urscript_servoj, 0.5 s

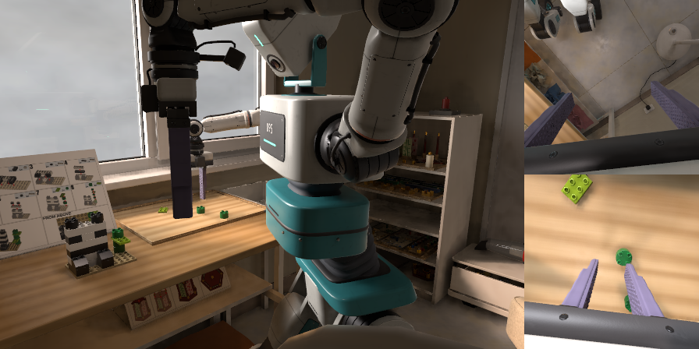R joints 83 107 -91 106 90 -82 -118, 277 -569 77, 0 0 -100, -90 -45 0, 44. L joints -18 132 42 114 -47 88 -135, 355 260 316, 0 0 -100, 0 100 0, 128. Torso joints 306. Base. Camera 369 811 467, -24 -95 -22, -97 24 0
servoj([1.4507, 1.8655, -1.5948, 1.8465, 1.5681, -1.4244, -2.0513]) # right
rq_move(167) # right
servoj([-0.3159, 2.3073, 0.7276, 1.9815, -0.8218, 1.5320, -2.3583]) # left
rq_move(0) # left
set_torso([0.306])
set_base([0.000, 0.000, 0.0000])

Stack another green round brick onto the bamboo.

servoj([1.4162, 1.8928, -1.6512, 1.8076, 1.5612, -1.3389, -2.1084]) # right
set_base([0.000, 0.000, 0.0002])
